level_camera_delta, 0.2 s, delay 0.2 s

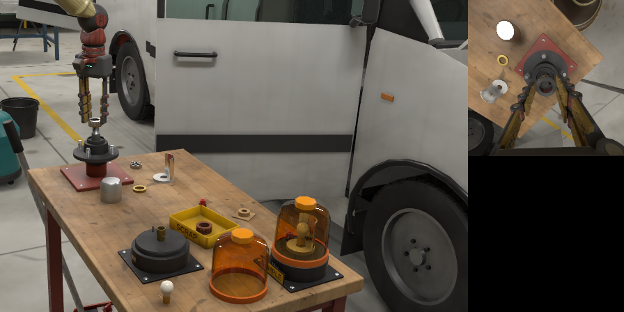R -367 529 1685, 1 100 0, -96 0 27, 39. Camera 723, 2 35 94, 100 -7 0

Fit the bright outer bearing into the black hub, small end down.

R500524501501500500489
